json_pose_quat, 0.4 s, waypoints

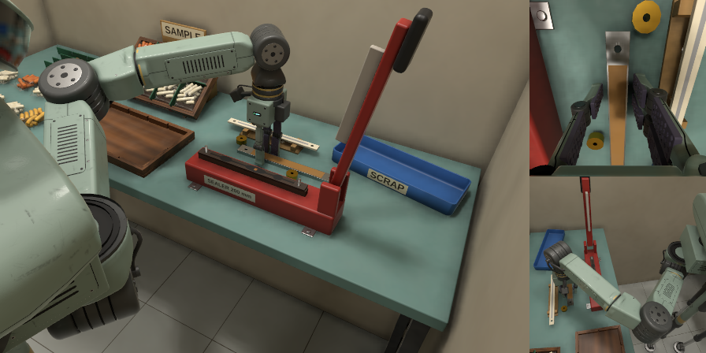R 691 150 20, 0 0 -100, 95 32 0, 38. Base. Camera 157 -396 577, 54 55 -64, 73 -68 3
{"arm": {"position": [0.691, 0.150, 0.020], "rotation": [0.003, -0.585, -0.811, 0.000], "gripper": 0.038}, "base": [0.000, 0.000, 0.000]}

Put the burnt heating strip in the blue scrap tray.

{"arm": {"position": [0.687, 0.150, 0.093]}}
